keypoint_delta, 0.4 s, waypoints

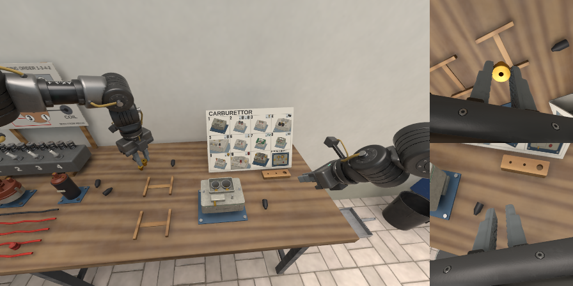R 304 439 351, -28 82 50, 87 0 49, 14. L -282 458 452, 0 100 0, 57 0 82, 23. Base. Camera 1475, 0 63 77, 100 0 0

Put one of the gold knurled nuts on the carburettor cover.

R500500500 L639495445481500483518500517 B500500500
